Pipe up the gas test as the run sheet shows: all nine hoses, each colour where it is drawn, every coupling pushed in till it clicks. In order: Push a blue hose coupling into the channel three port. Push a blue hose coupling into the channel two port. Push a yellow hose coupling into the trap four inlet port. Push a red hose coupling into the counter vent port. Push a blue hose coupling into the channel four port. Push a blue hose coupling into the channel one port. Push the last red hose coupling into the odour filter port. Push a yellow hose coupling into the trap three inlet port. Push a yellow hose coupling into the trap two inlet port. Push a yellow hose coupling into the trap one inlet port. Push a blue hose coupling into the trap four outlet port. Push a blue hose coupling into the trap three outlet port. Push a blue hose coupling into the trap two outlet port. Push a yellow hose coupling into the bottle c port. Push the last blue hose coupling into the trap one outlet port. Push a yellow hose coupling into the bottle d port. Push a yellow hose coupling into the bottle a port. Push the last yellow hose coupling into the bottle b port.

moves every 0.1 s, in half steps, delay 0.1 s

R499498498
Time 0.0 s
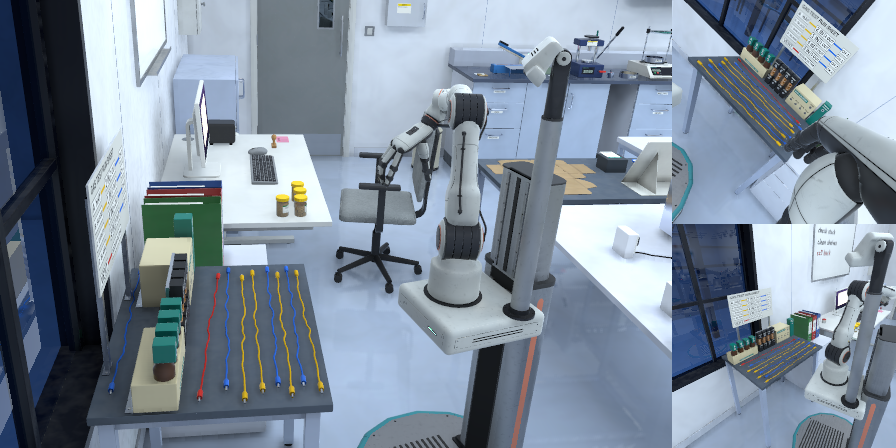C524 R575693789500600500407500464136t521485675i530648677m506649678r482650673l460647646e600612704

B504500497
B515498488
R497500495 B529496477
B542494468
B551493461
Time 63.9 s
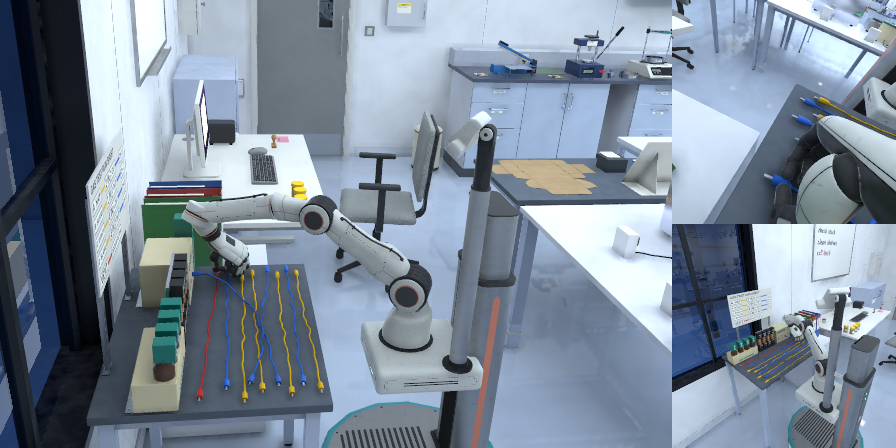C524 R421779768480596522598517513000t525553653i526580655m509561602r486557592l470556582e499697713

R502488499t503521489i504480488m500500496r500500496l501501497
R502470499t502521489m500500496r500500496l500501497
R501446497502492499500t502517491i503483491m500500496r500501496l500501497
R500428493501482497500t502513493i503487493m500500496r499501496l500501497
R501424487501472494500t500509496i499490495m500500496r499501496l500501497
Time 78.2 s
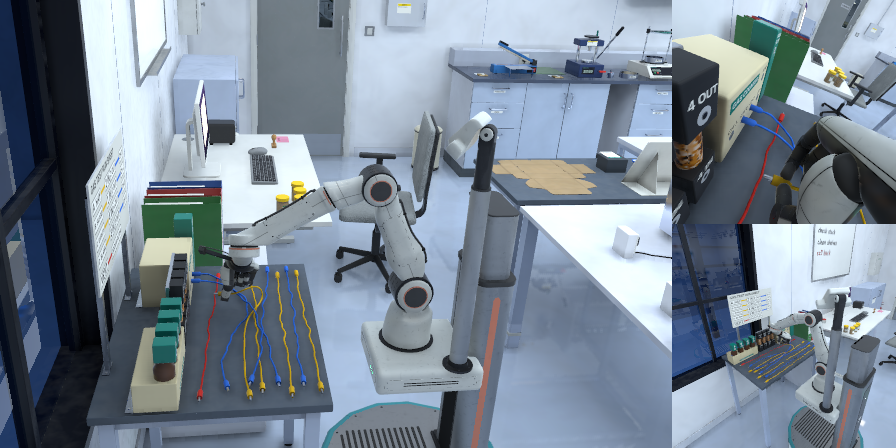C524 R426767708476597501502500600000t524553654i526579656m509564589r486560580l469559572e539662686

R455508475500482500500
R455502486
R468500495498498501500
hold
hold
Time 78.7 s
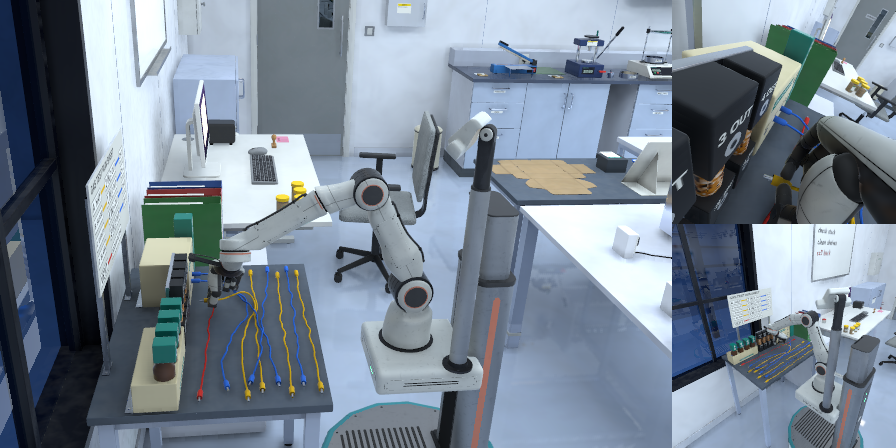C524 R416770701476597497488500599000t524553654i526579656m509564589r486560580l469559572e533665685

hold
hold
R501498502
hold
R501498502
R501498502
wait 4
R493498500500506500500
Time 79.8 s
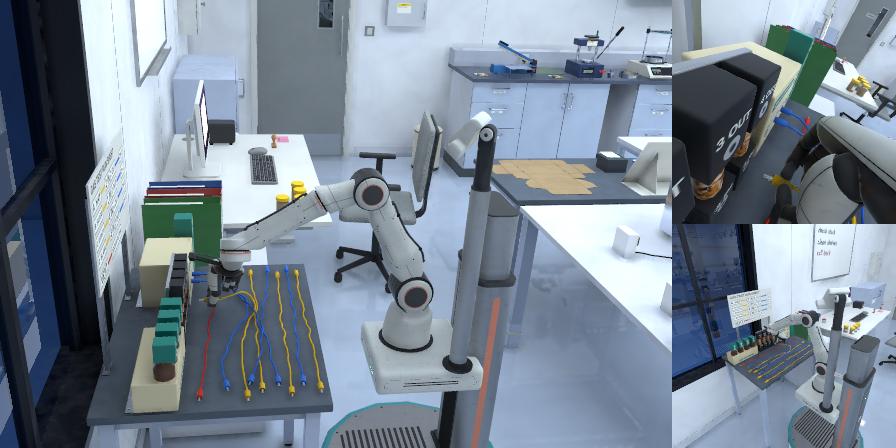C524 R416770702476597497488500599000t524553654i526579656m509564589r486560580l469559572e533665685

R482500498502510499500
R476502496501512497500
R476502496499510498500
R480500499
R484498498500502500500
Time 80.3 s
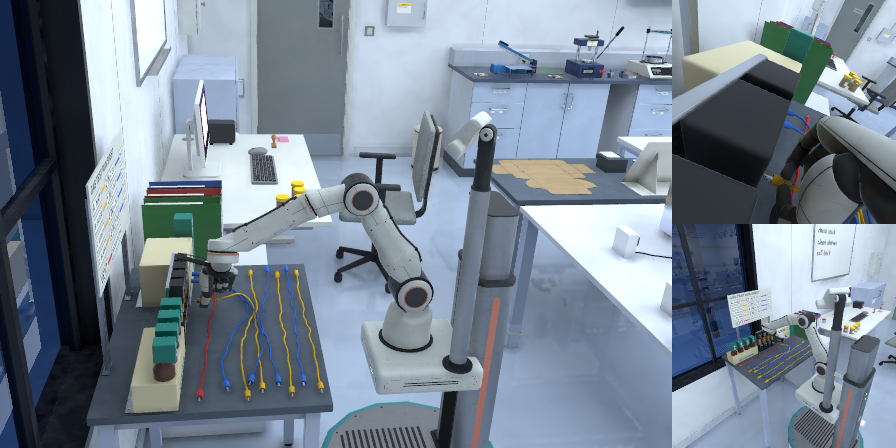C524 R410770701477597499496500600000t524553654i526579656m509564589r486560580l469559572e527668683

R484498498
R484498498
hold
R496498501
R497498499
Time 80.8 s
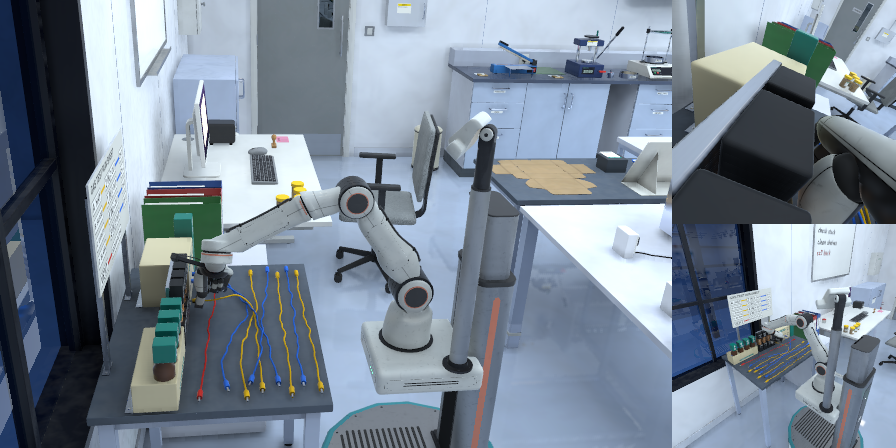C524 R407770701477597499497500600000t523553654i526579656m509564589r486560580l469559572e523670683

hold
hold
R493498500500496500500
R487498499500494500500
R484498498500502500500
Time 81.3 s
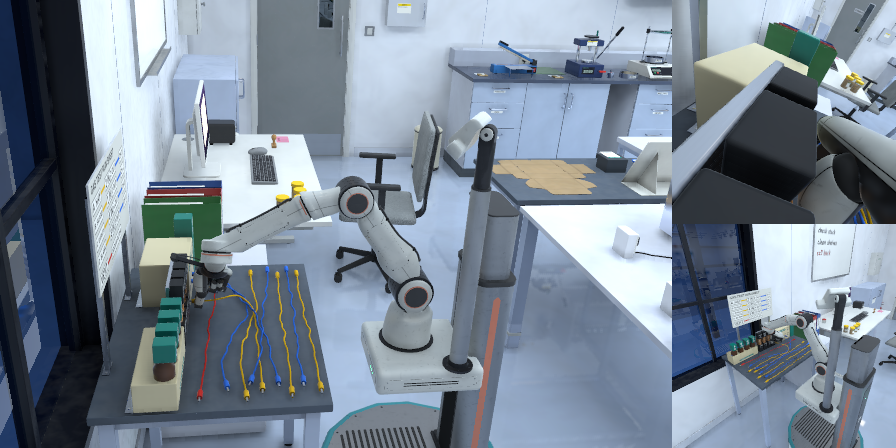C524 R406770701477597499496500600000t523553653i526580656m509564589r486560580l469559572e523670683

R483496496501508502500
R481496496501508502500
R478498495
R479498497500502500500
R478496495
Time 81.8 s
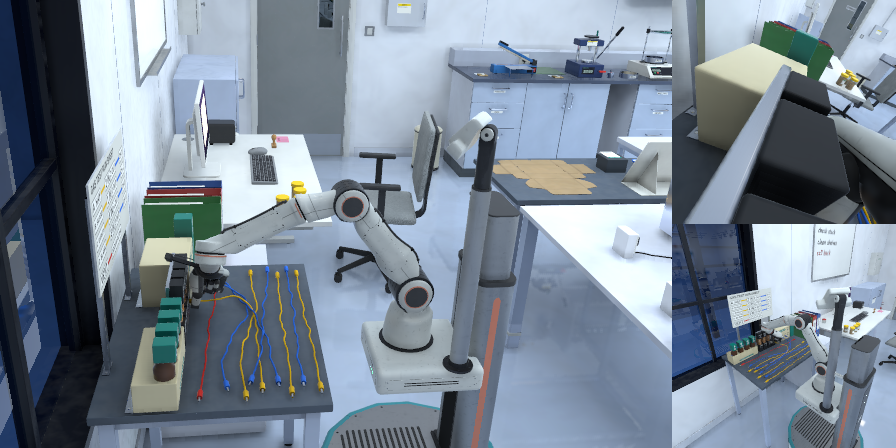C524 R404770700477597500501500600000t521554653i526580656m509564589r486560580l469559572e519673682

R479498497
hold
hold
R487498499t506516493i503483491r500501499
R493498500t502505498i501494498
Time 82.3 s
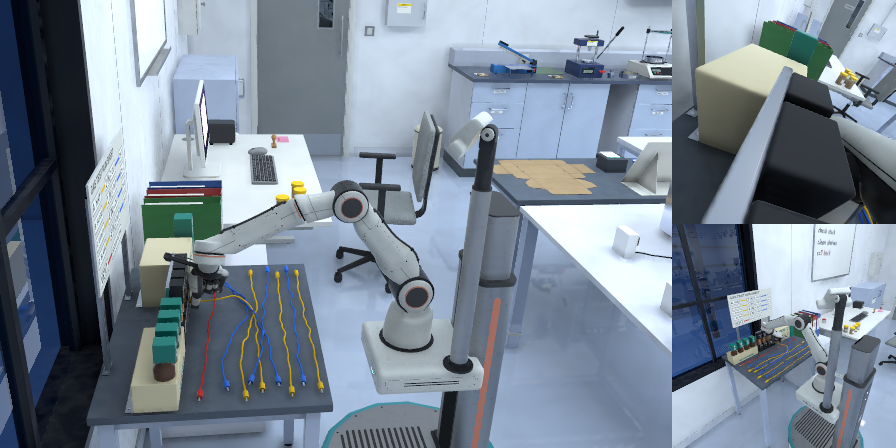C524 R403770700476597500502500600000t519554653i526580656m509564589r486560580l469559572e519673682

R497498499t500499500i500501500r500499500
R503498501t500499500r500499500
R506500501t501498500i500502500
R507496500t501498500i500502500
R510486501t500497500i499503500
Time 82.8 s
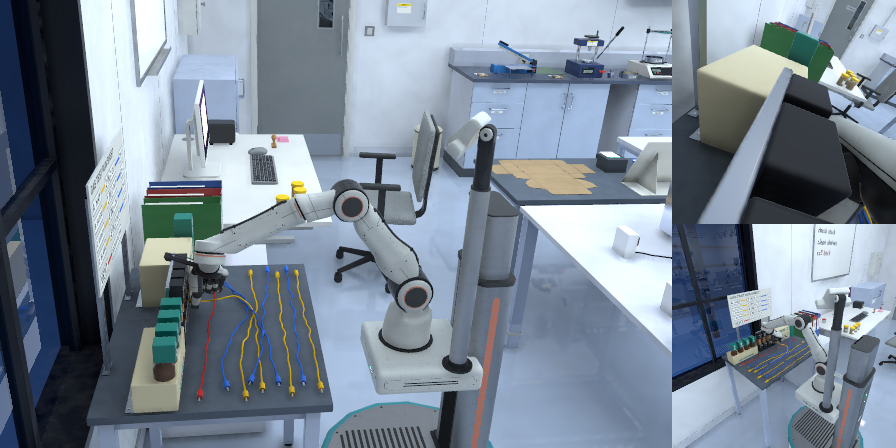C524 R403770700476597500501500600000t518552653i526582656m509564589r486559580l469559572e520673682

R517474504
R525458510497506499500t502498500m500499505r500499502l501498503
R534446519497516499500t504499501i500501500m500499508r500499505l500499505
R538444530496526501500t504499501m499500508r500499505l501496506
R541448540494532499500t503499501m499500504r500499509l501498507
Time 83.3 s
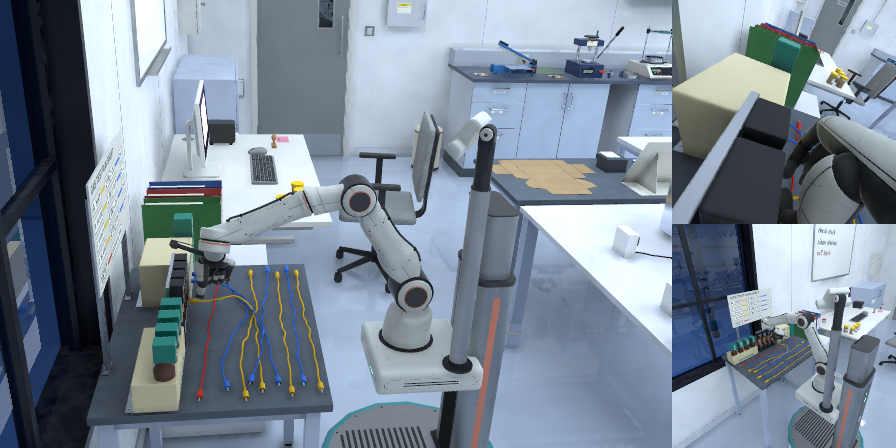C524 R410760703476597501509501600004t522549654i525585657m509563596r486558584l469557576e525669683

R540452543494536499500m500500503l501499506
R540450543496538501500m500500503r500500506l500501504
R540454543496536501500m500500503r500500503l500500502
R537458543494536502500m500500503
R532466541494538502500m500500503l501500501
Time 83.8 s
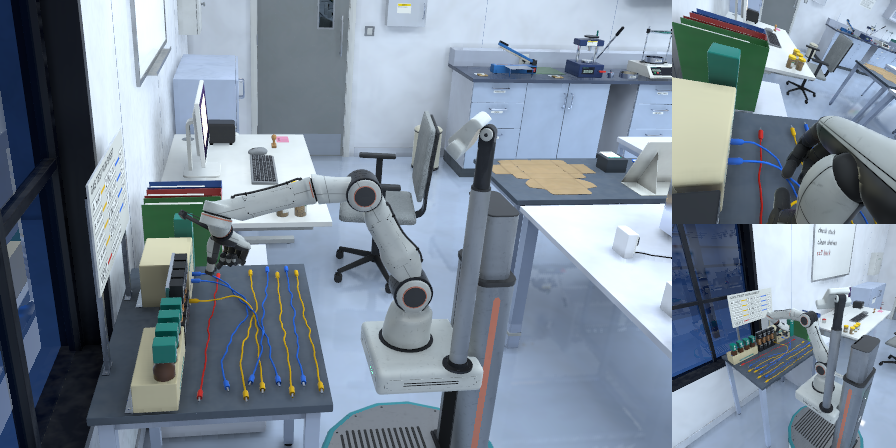C524 R420747714475597503540507591005t524548654i525586657m509562601r486557593l469555584e529667687

R527472542496538501500m500500503
R520484542496538501500m500500503
R512494540497536502500
R506504539497536502500
R502512539495536503500
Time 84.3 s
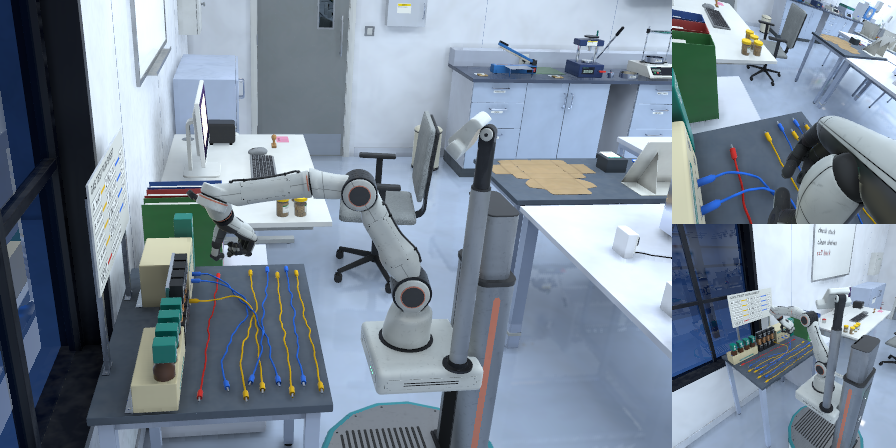C524 R426742725474596508569513571005t524548654i525586657m509562605r486557594l470556585e527668691

R495520537496536505500
R488528536499536506500
R482540535499536506500
R478546536496536505500
R475550535497536507500
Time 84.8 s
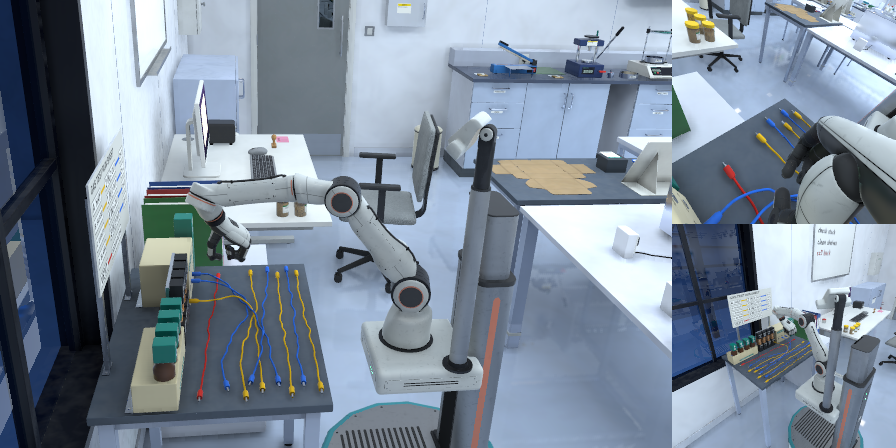C524 R422751735474596514589518543005t524548654i525586657m509562605r486557594l470556585e516675695

R473550532499534506500
R475550531499534506500
R476548530500532507500
R482536524500524507500
R486522516499514506500
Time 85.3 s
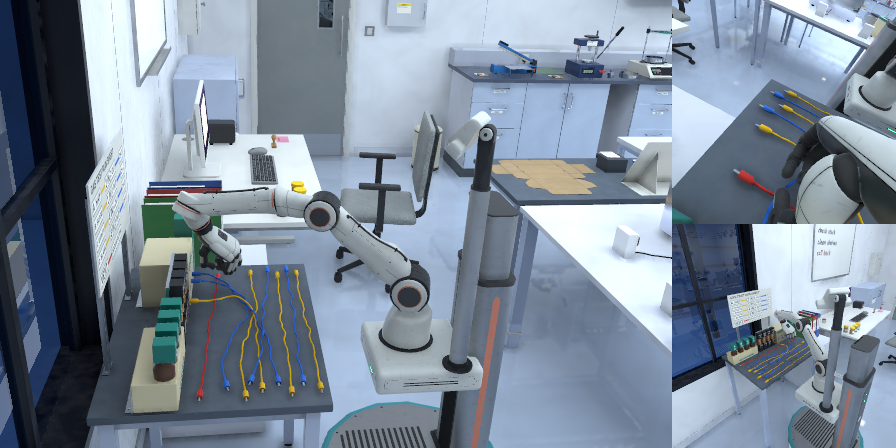C524 R415765744476595521597522512005t524548654i525586657m509562605r486557594l470556585e502690702

R494508509499506503500
hold
hold
hold
hold
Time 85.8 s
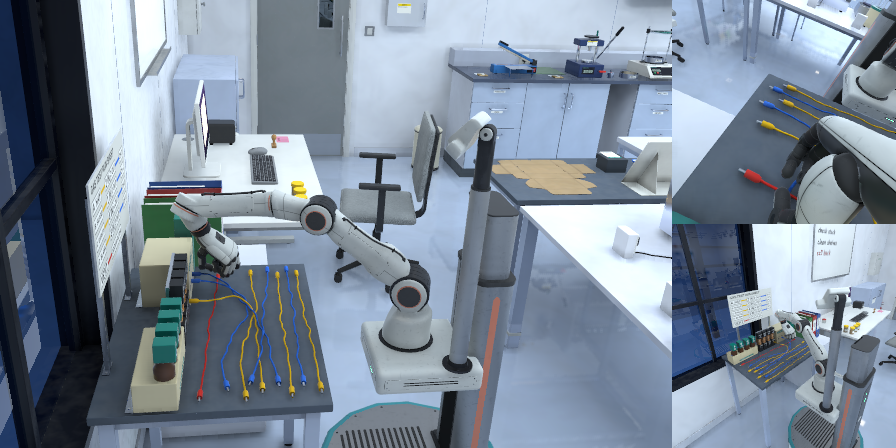C524 R414767746475594522597524507005t524548654i525586657m509562605r486557594l470556585e499693704

hold
R502500499
hold
R502498499
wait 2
R502508513
R501520531501502502500
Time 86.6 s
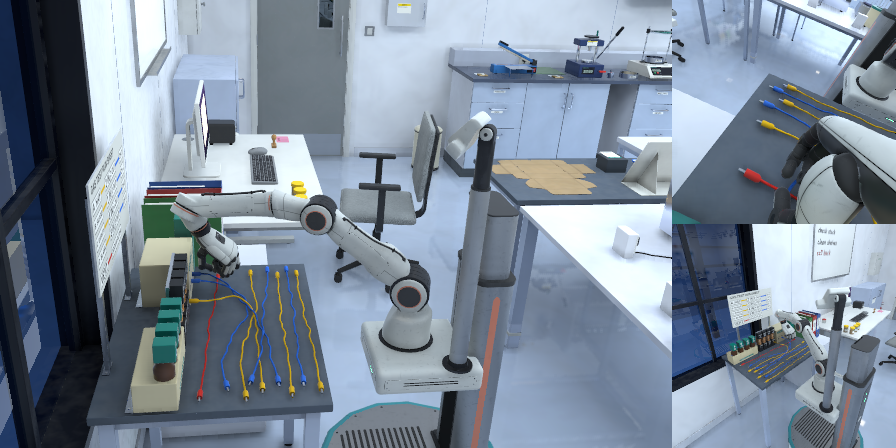C524 R414767746475594522597524508005t524548654i525586657m509562605r486557594l470556585e499693704

R499530543
R498534544
R498534534
R500530519
R502526506
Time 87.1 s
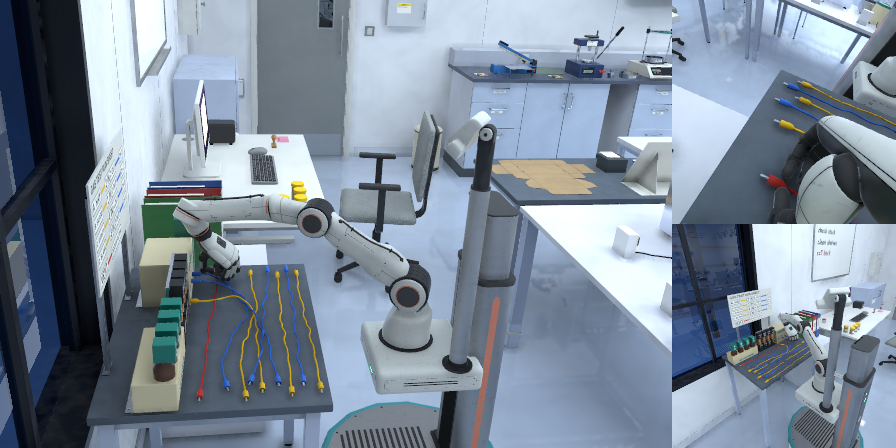C524 R413776756475594523597524507005t524548654i525586657m509562605r486557594l470556585e497698708

R501520502
R502508499
hold
R500506500i499502501
hold
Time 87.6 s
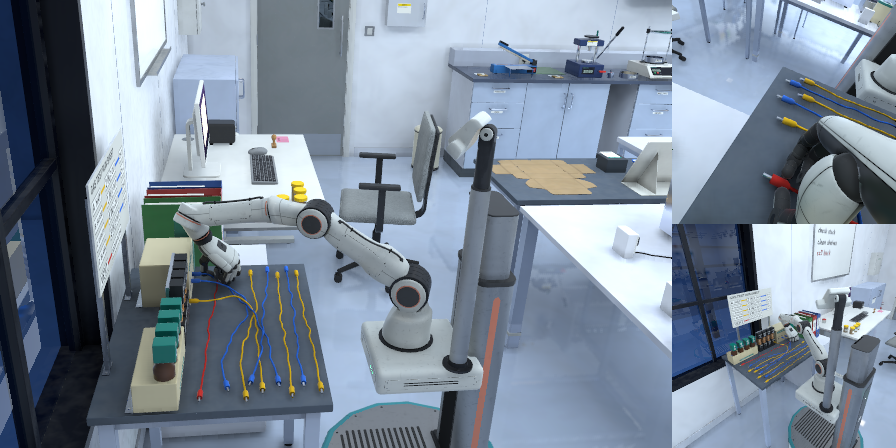C524 R413779757475594523597524507004t524548654i526584656m509562605r486557594l470556585e497699709

Rt501503500i500499501
Rt500505500i500497501
Rt500505500i500496501
Rt500504500i500496501
Rt500499500i500501500
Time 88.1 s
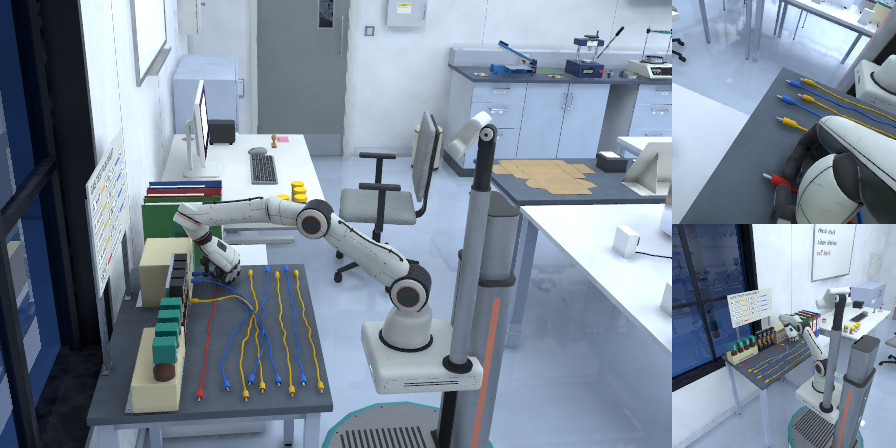C524 R414779757476594523597523507000t524552655i526582656m509562605r486557594l470556585e496699709

Rt501503498i501497498m500500499r500500499l500500499
R500502500i501496498m500500497r500500498l500500498
R500486500r500500497l500500497
R503462501499496503500t500503499m500500497r500500497
R510436501500486500500t500504499i500496499l500501498
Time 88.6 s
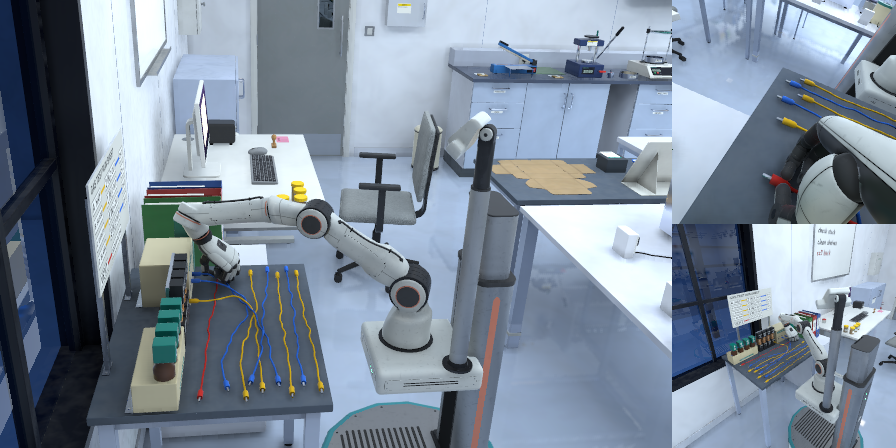C524 R413777757475594523597524507000t525553654i526581656m509562602r486557591l470556582e497699709

R520424501501474497500t500505498i500495498m500500497r500501498l500501498
R523424502501466494500m500500497r500501497l501501498
R525428503501464494500t501506497i501494497m500500497l501500498
R525432503503466493500t501507497i501493497
R524434501504464495500t501508497r499500499
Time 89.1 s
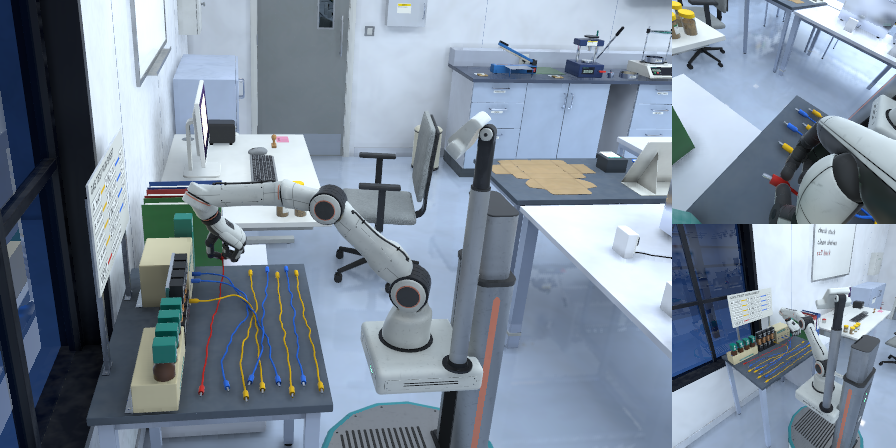C524 R418758757472595516592521534000t524553654i526581656m509562598r486558587l470557579e506686706

R522440500504464495500i501492496
R520448501504464495500t501509496i502491496
R516456502506464494500t501510495i502490495m500500499r500501499
R513462501506464494500t501511495l500500499
R510472501504466495500
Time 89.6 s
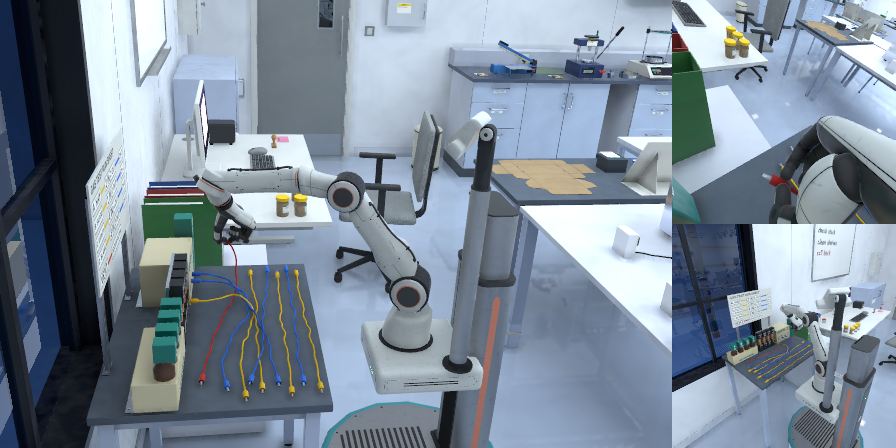C524 R423744757473596509575515564000t524553655i526580657m509562597r486558587l470557578e518674702

R508480502504466495500t502512494i502489494m500500499r500500499
R506486501505464497500
R504494499506464498500t501513494i502487493m500500499r500501499l501501499
R502502499506466498500
R497508499506466498500t502514493i503486493m500500499r500501499
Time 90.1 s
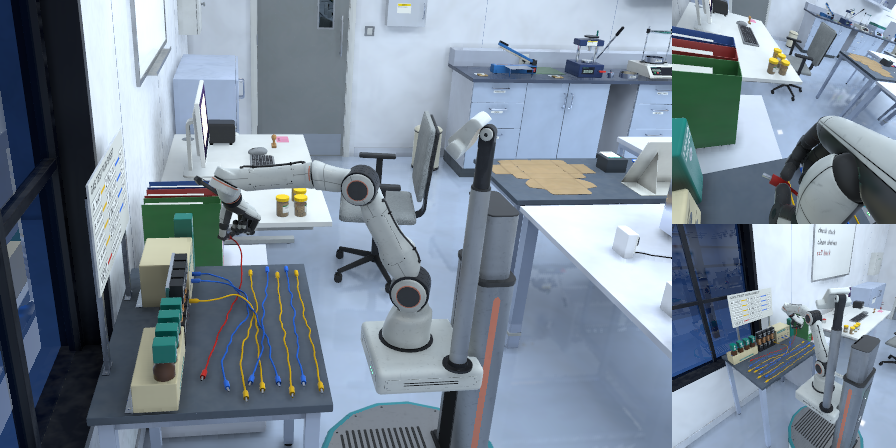C524 R424741757474596504549510586000t524553655i526580657m509562596r486559585l469557577e528667700

R496516501504464499500
R496522501504464499500t502515492i503485492m500500499r500500499l500500499
R494524499504464499500
R492526498507464500500t502517492i503485491m500501499r499500498
R493524500506464501500
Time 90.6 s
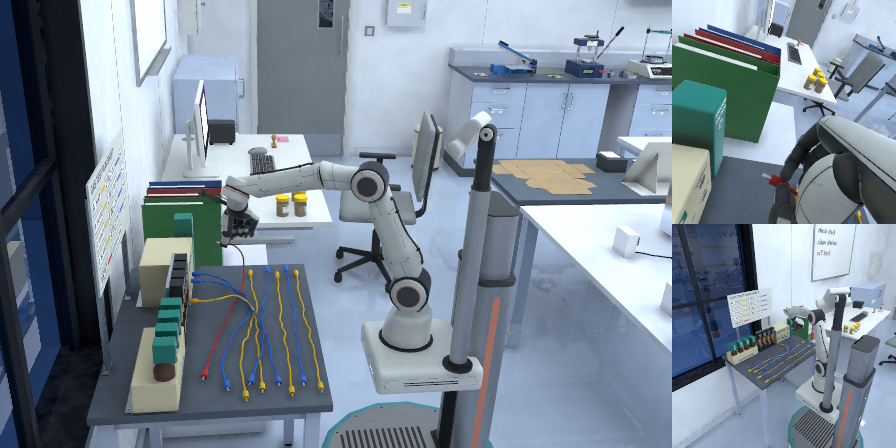C524 R422746757476597500520505598000t525553655i526580657m509562595r486559584l469558576e535664699

R490524499506466501500t502517491i502483490m500500498l501501499
R473520499506470501500
R456516495504476502500t502518490i499482489r500501499
R453510494502486503500
R458504494
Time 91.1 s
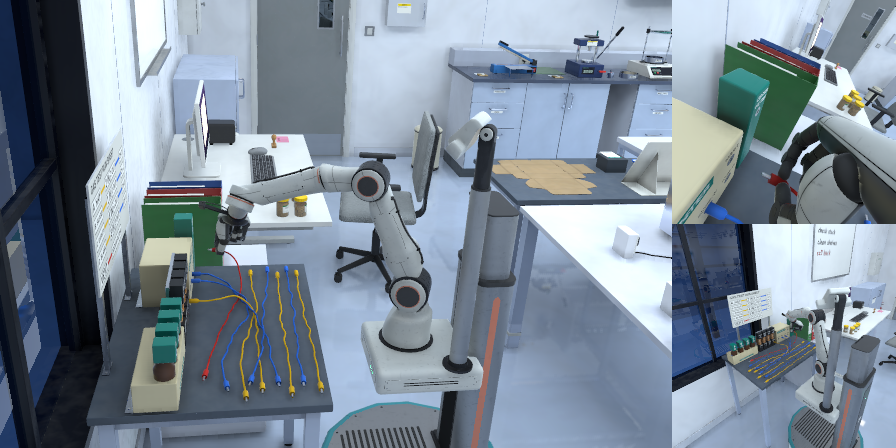C524 R414753756477597497489500599000t524554655i528580657m509563592r486560583l469558575e536664700

R476498496t504520489i503481488m500501498r500501498l500500499
Rt504520488i503480487l500500498
Ri504481488r500501498
Rt503516491i503485491m500501498r500501498l500501498
Rt502512493i501489493m500501497r500501497l500501498
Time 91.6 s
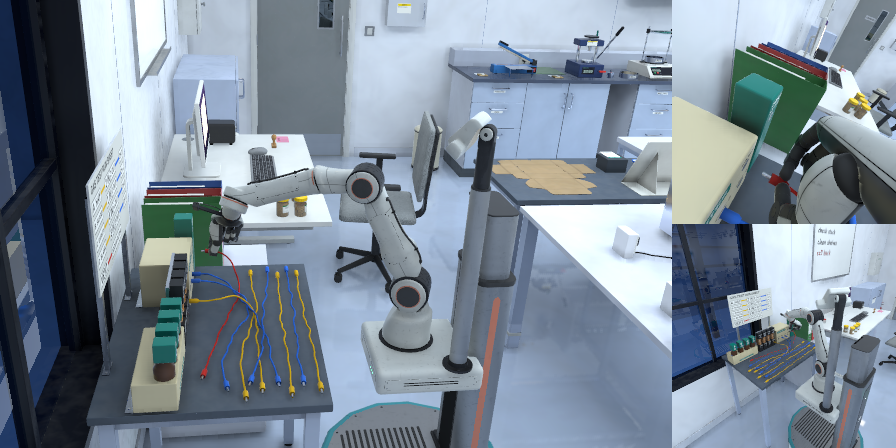C524 R410753756475597497488500599000t525554655i527580657m509564590r486561580l469559573e532666700

Rt502511494i501490494
Rr499500499
Rm500500501
hold
hold
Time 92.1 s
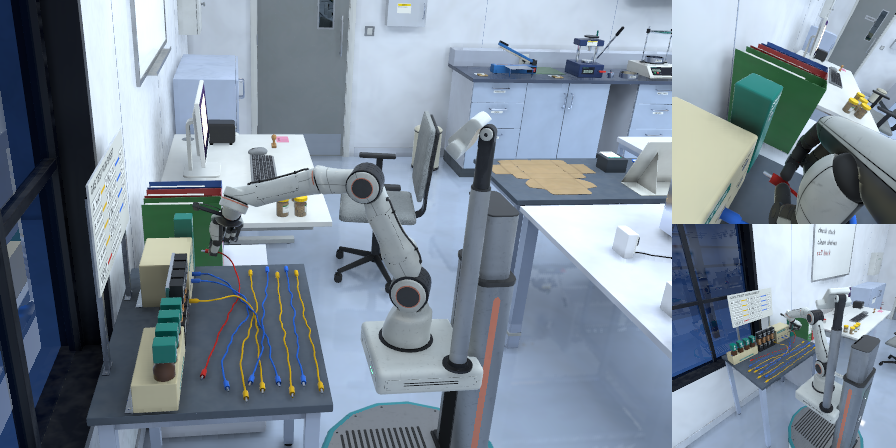C524 R410753756475597497488500599000t525553655i526580657m510565588r485561578l468560571e532666700

hold
hold
hold
R494496499501496497500
R487496499499492496500
